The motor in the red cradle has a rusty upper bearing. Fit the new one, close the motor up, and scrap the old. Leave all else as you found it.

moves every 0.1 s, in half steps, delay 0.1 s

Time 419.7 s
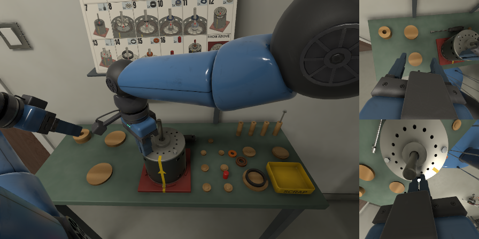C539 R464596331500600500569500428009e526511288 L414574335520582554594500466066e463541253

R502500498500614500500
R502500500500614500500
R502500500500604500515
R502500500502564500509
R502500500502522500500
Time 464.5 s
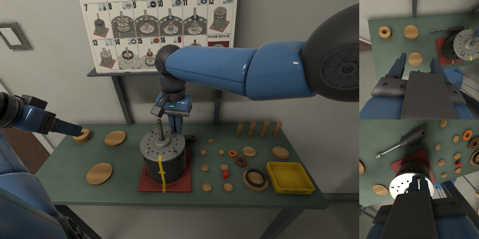C539 R487595351500600500593500464009e539517295 L414574335520582554594500466066e463541253

R500500500500612500500
R502500500500612500500
R502500500500614500500
R502500500500614500500
R502500500500612500500
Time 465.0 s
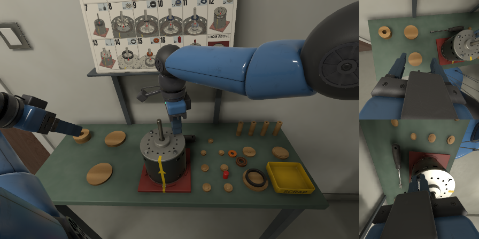C539 R487595351500600500511500401009e539516295 L414574335520582554594500466066e463541253

R502500500500604500515
R502500500500566500509
hold
hold
R500498500500492500500
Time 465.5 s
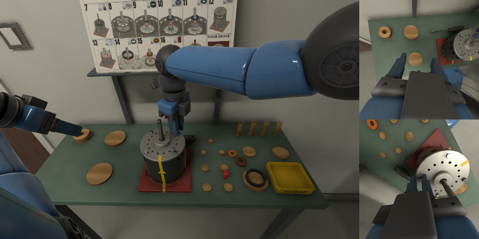C539 R487596351500600500442500418017e539516295 L414574335520582554594500466066e463541253

R498498500500452500500
R498498498500408500500
R500500498500390500500
R500500500500388500500
R500500500500386502500
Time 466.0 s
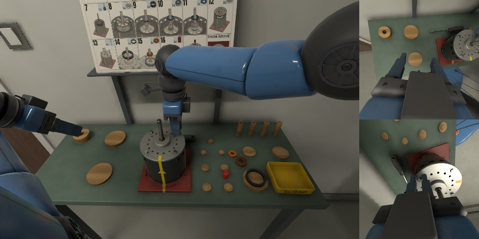C539 R487595351500600500486500401018e539516295 L414574335520582554594500466066e463541253

R500498500500386502500
R502500500500386500500
R500500500500386500500
R500500500500388500500
R500498500500388500500
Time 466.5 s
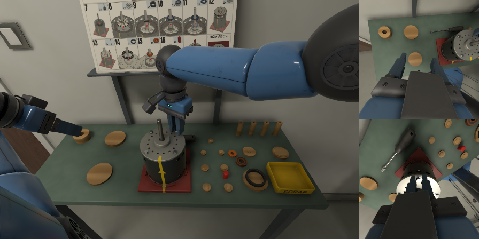C539 R487596351500600500587500451018e540517295 L414574335520582554594500466066e463541253

R500498500500386500500
R500500500500386500500
R500500500500386500500
R500498500500386500500
R500498500500388500500
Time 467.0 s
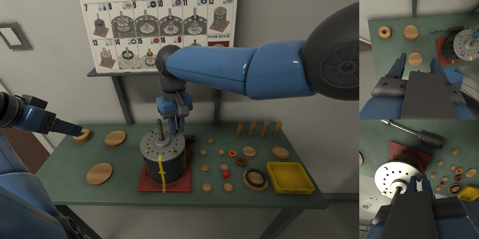C539 R487596351500600500589500546018e539516295 L414574335520582554594500466066e463541253

R500500500502388500500
R502500498502386500500
R502500498500386500500
R500500500500388500500
R500500500500388500500
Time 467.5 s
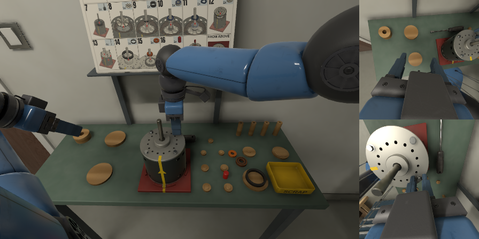C539 R487595351500600500500500600018e540517294 L414574335520582554594500466066e463541253

R500498500500386500500
R500498500500386500500
R500500500500388500500
R500500500500396500482
R500498500502434500500
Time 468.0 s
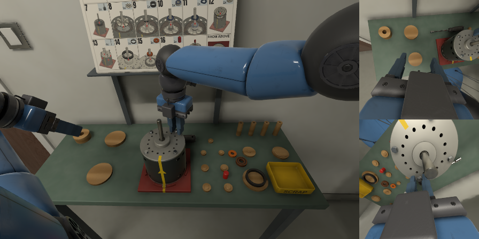C539 R487596351500600500407500537018e539516295 L414574335520582554594500466066e463541253

hold
R500500498500496500500
hold
hold
hold
hold
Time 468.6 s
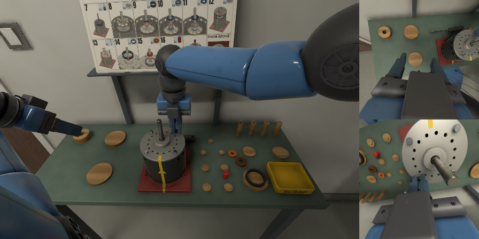C539 R487595351500600500400500508009e539517295 L414574335520582554594500466066e463541253

R502500500500550500500
R502500500500598500500
R502500500500612500500
R500500500500612500500
R500500500500614500500
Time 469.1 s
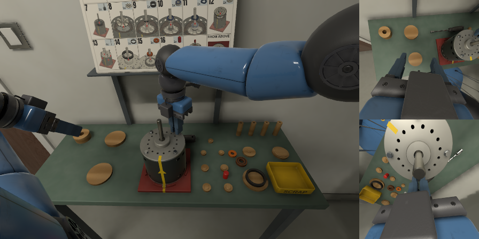C539 R487595351500600500422500562009e539517294 L414574335520582554594500466066e463541253

R500500500500614500500
R500500500500612500500
R500500500500614500500
R500500500500614500500
R500500500500614500500
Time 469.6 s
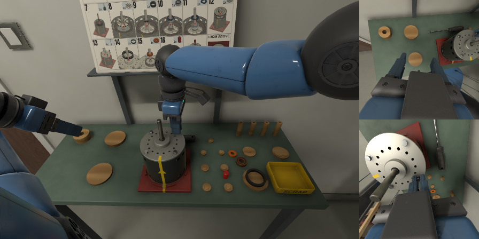C539 R487595351500600500519500598009e539516295 L414574335520582554594500466066e463541253

R500500500500612500500
R500500500500612500500
R500500500500614500500
R500500500500614500500
R502500500500614500500
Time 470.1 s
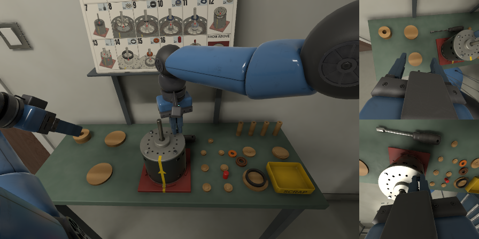C539 R487595351500600500598500518009e539516295 L414574335520582554594500466066e463541253

R502500500502612500500
R502500500500612500500
R500500500500614500500
R500500500500614500500
R502500500500614500500
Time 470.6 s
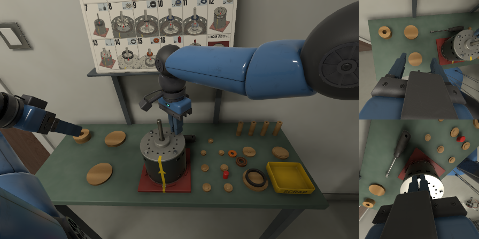C539 R487595351500600500561500421009e539516295 L414574335520582554594500466066e463541253

R502500500500614500500
R502500500500614500500
R502500500500612500500
R502500500500604500515
R502500500500566500509
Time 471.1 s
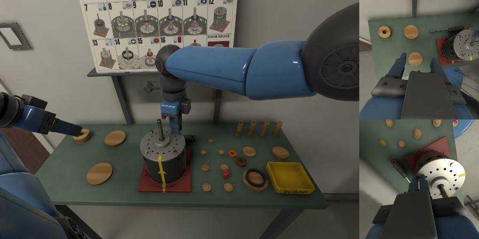C539 R487596351500600500459500409009e539516295 L414574335520582554594500466066e463541253

hold
hold
hold
R500498500500500500500
R498500498500492500500
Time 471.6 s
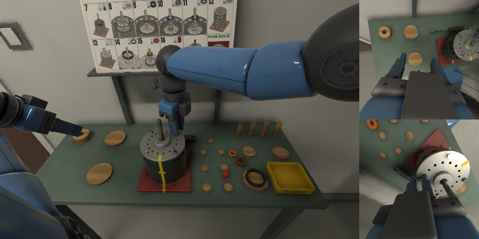C539 R487596351500600500443500418018e540517295 L414574335520582554594500466066e463541253

R498500498500452500500
R500498500500408500500
R500498500500390500500
R500500500500388500500
R500500500500386500500
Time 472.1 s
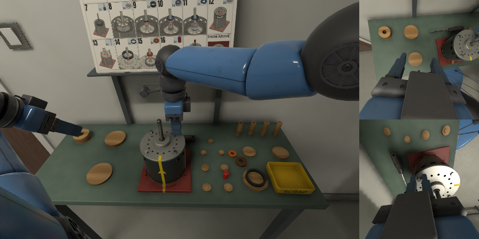C539 R487596351500600500508500400018e539516295 L414574335520582554594500466066e463541253

R500500500500386500500
R500500500500386500500
R500498500500388500500
R500498500500388500500
R502500500500386500500
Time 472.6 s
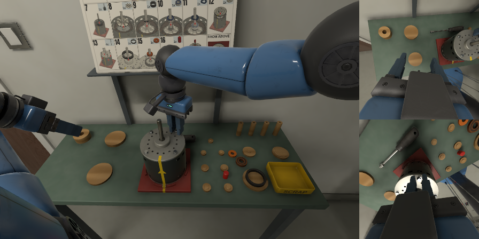C539 R487596351500600500592500461018e539516295 L414574335520582554594500466066e463541253

R502500500500386500500
R500500500500388500500
R500500498500386500500
R500498498500386500500
R500498500500386500500
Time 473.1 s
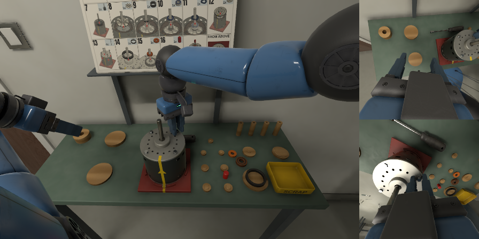C539 R487596351500600500577500564018e539517295 L414574335520582554594500466066e463541253

R500500500500388500500
R500500500500388500500
R500500500500386500500
R500498500500386500500
R500498500500386500500
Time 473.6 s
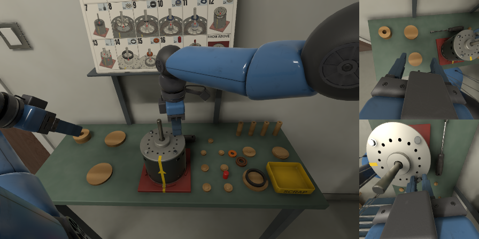C539 R487596351500600500479500598018e539516295 L414574335520582554594500466066e463541253

R500500500500386500500
R502500500502386500500
R502500500502388500500
R500500498500396500482
R500498500500434500500
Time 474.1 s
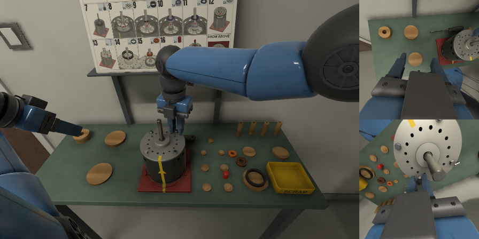C539 R487596351500600500407500537018e540517294 L414574335520582554594500466066e463541253

hold
R500500500
hold
hold
R500500500500548500500
R500500500500596500500
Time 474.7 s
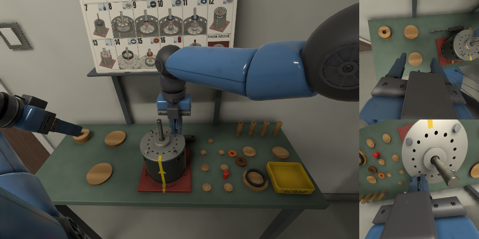C539 R487596351500600500400500509009e539516295 L414574335520582554594500466066e463541253

R502500500500612500500
R502500500500612500500
R502500500500612500500
R502500500500614500500
R502500500500614500500
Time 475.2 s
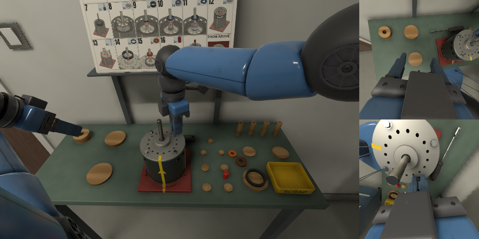C539 R487596351500600500465500594009e539517295 L414574335520582554594500466066e463541253

R502500500500612500500
R500500500500614500500
R502500500500614500500
R502500500500614500500
R502500500500612500500
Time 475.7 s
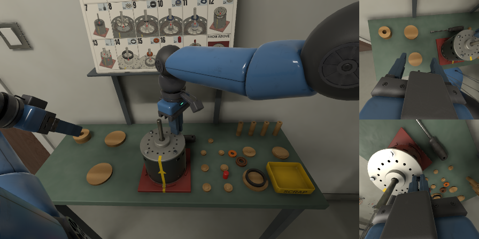C539 R487596351500600500567500574009e539516295 L414574335520582554594500466066e463541253

R502500500500612500500
R502500500500614500500
R502500500500614500500
R500500500500612500500
R500500500500614500500
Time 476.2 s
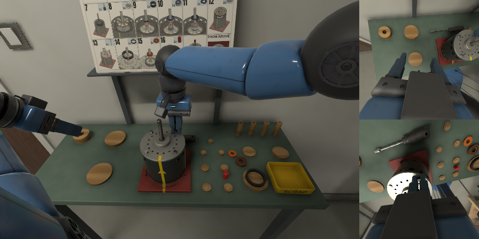C539 R487596351500600500599500485009e539516295 L414574335520582554594500466066e463541253

R500500500500614500500
R502500500500612500500
R502500500500614500500
R500500500500614500500
R500500500500612500500
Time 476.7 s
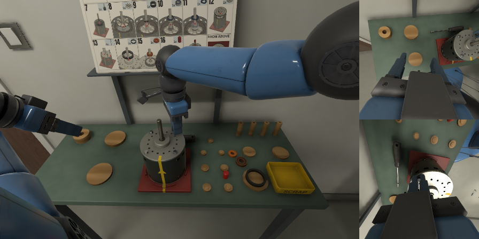C539 R487596351500600500522500402009e539516295 L414574335520582554594500466066e463541253

R500500500500612500500
R500500500500606500515
R500500500500566500509
R500500500500522500500
hold
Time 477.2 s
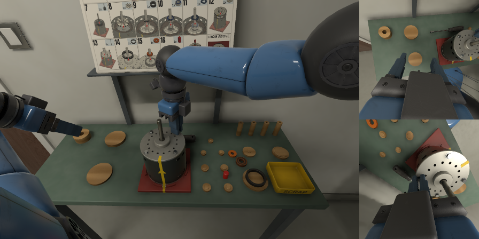C539 R487596351500600500443500418009e539516295 L414574335520582554594500466066e463541253

hold
hold
R500500500500492500500
R500500498500452500500
R502498498500408500500
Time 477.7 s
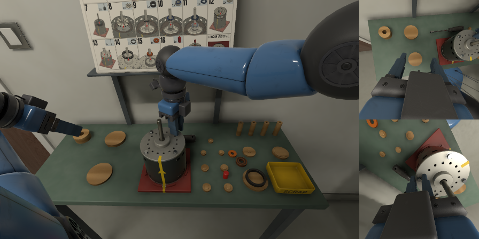C539 R487596351500600500444500417018e539516295 L414574335520582554594500466066e463541253

R502498500500390500500
R500500500500388500500
R500500500500386500500
R500500500500386500500
R500498500500388500500
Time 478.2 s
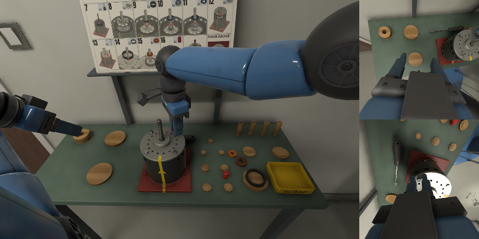C539 R487596351500600500550500413018e539516295 L414574335520582554594500466066e463541253

R500498500500388500500
R500500500500386500500
R500500500500386500500
R500500500500386500500
R502500498500388500500
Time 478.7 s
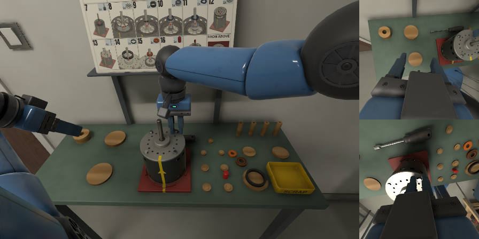C539 R487596351500600500600500504018e539516295 L414574335520582554594500466066e463541253

R502500498500388500500
R500498500500386500500
R500498500500386500500
R500500500500388500500
R500500500500388500500
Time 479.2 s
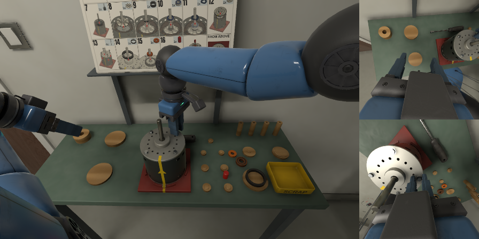C539 R487596351500600500552500585018e539517295 L414574335520582554594500466066e463541253

R500498500500386500500
R500498500500386500500
R500500500500386500500
R500500500500388500500
R500500500500388500500
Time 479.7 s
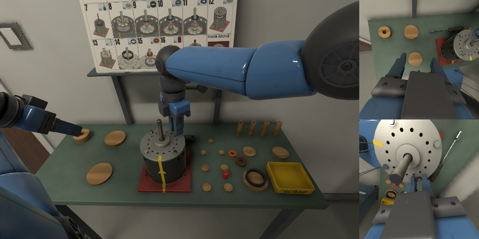C539 R487596351500600500440500580018e539516295 L414574335520582554594500466066e463541253

R500500500500386500500
R500500500500394500482
R500498500502436500500
R500498500502478500500
R502500498500496500500
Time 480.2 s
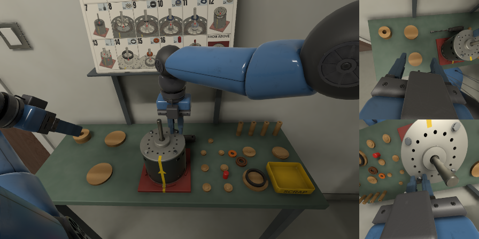C539 R487596351500600500400500509018e539516295 L414574335520582554594500466066e463541253

hold
hold
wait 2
R500500500500548500500
R500500500500598500500
R500500500500612500500
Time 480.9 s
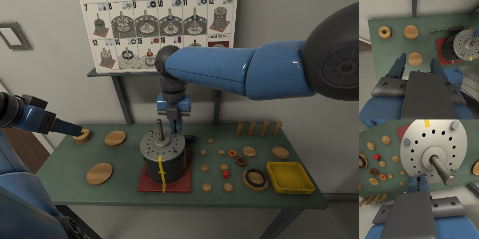C539 R487596351500600500401500514009e539516295 L414574335520582554594500466066e463541253

R500500500500612500500
R500500500500614500500
R502500500500614502500
R502500500500614502500
R500500500500614500500
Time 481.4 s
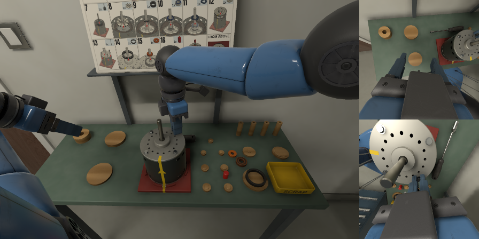C539 R487596351500600500476500597009e539516295 L414574335520582554594500466066e463541253

R500500500500612500500
R500500500500612500500
R500500500500614500500
R500500500500614500500
R500500500500614500500
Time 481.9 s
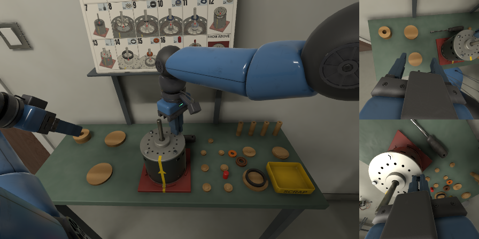C539 R487596351500600500575500566009e539516295 L414574335520582554594500466066e463541253

R502500500500614500500
R502500500500612500500
R500500500500612500500
R500500500500614500500
R500500500500614500500
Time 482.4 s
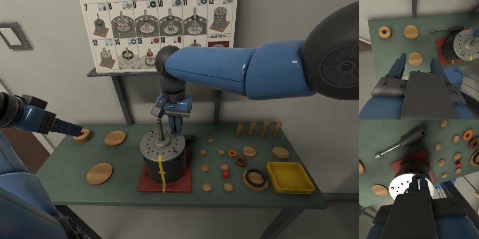C539 R487596351500600500594500465009e539516295 L414574335520582554594500466066e463541253

R500500500500612500500
R502500500500614500500
R502500500500614500500
R502500500500612500500
R500500500500614500500
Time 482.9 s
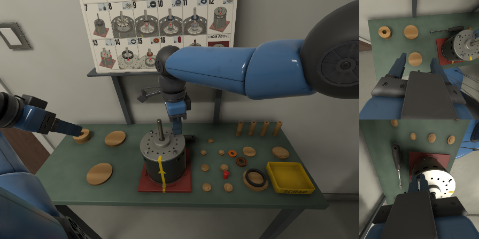C539 R487596351500600500511500401009e539516295 L414574335520582554594500466066e463541253

R500500500500606500514
R500500500500564500509
R500500500500522500500
hold
hold
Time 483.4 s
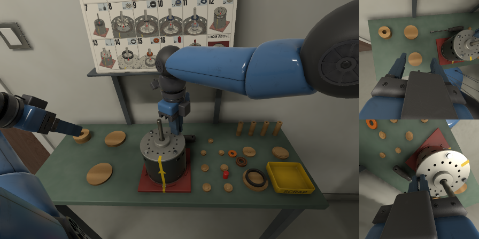C539 R487596351500600500443500418009e539516295 L414574335520582554594500466066e463541253

hold
R500498500502492500500
R502498500502450500500
R502500498500408500500
R500500500500390500500
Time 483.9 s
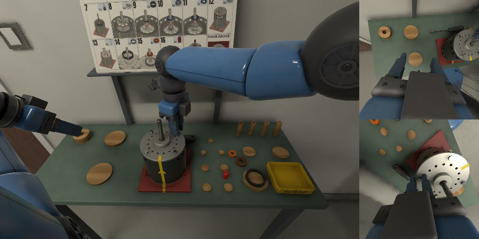C539 R487596351500600500457500410018e539516295 L414574335520582554594500466066e463541253

R500500500500388500500
R500498500500386500500
R500500500500386500500
R500500500500386500500
R500498500500388500500
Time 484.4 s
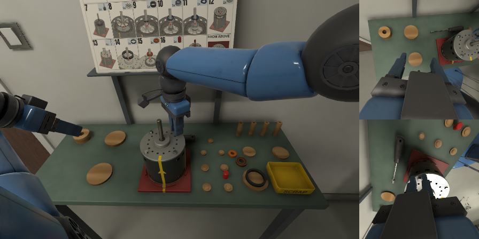C539 R487596351500600500550500413018e539517295 L414574335520582554594500466066e463541253

R500498500500388500500
R500500498500386498500
R500500498500386498500
R500500500500388500500
R500500500500388500500
